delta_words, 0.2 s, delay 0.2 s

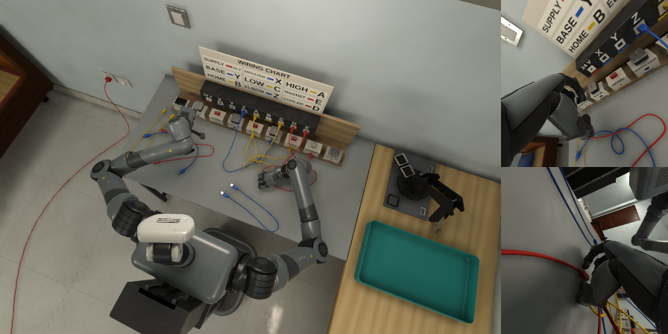R 59 1304 406, -41 84 36, -81 -15 -57, 13, tips 17 25 107, 26 67 109, 6 44 75, -13 40 67. L -270 1101 595, -19 98 10, -14 7 -99, 16, tips 17 -24 108, 26 -69 109, 6 -44 74, -13 -40 66. Base. Camera 2108, 0 94 34, 100 0 0

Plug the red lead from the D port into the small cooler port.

R left 2 down 3 ccw 1 close 8t500504500i499492500m500500501r500500501 L down 1 away 1 tipaway 0 close 1t500500500i500500500m500500500r500500500 B500500500
